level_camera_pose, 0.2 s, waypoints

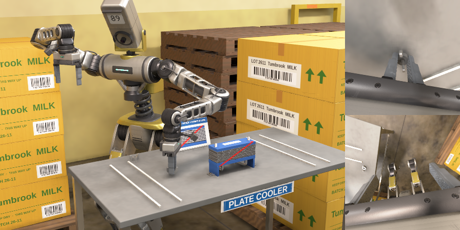R -448 330 1879, 0 100 0, -85 0 52, 110. L -11 634 1613, 0 100 0, -25 0 -97, 20. Base. Camera 658, 0 25 97, 100 2 0
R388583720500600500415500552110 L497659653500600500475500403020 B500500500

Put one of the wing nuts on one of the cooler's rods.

R388582720 L497653653500600500475500403008
